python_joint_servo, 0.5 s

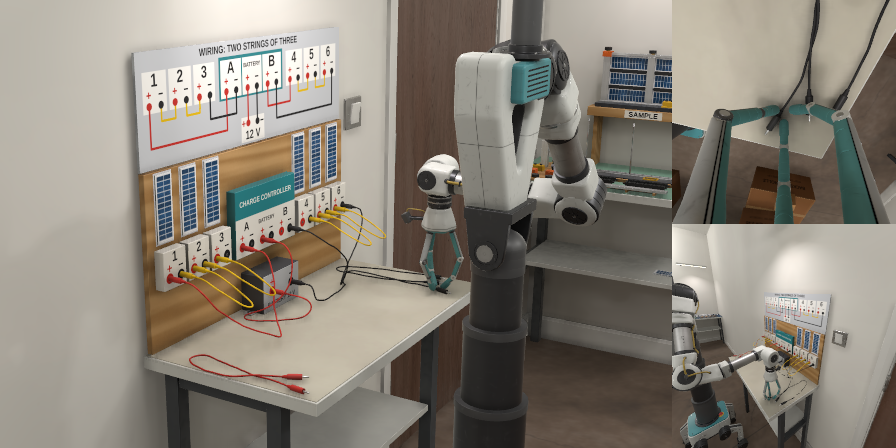R joints -13 37 7 108 38 -95 109, 347 -492 815, 0 0 -100, -22 -97 0, 17, tips 0 -15 200, 13 8 200, -13 7 199. Torso joints 513. Base. Camera -625 1631 1631, 49 -83 -27, -86 -51 0
arm.servo_j([-0.228, 0.651, 0.115, 1.891, 0.657, -1.665, 1.899])
arm.gripper.move(0.017)
arm.move_thumb(0.000, -0.015, 0.200)
arm.move_index(0.013, 0.008, 0.200)
arm.move_middle(-0.013, 0.007, 0.199)
torso.move(0.513)
base.move(0.000, 0.000, 0.000)

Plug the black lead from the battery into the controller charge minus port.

arm.servo_j([-0.236, 0.636, 0.116, 1.888, 0.642, -1.657, 1.918])
arm.gripper.move(0.012)
arm.move_thumb(0.000, -0.013, 0.200)
arm.move_index(0.011, 0.006, 0.199)
arm.move_middle(-0.011, 0.007, 0.200)
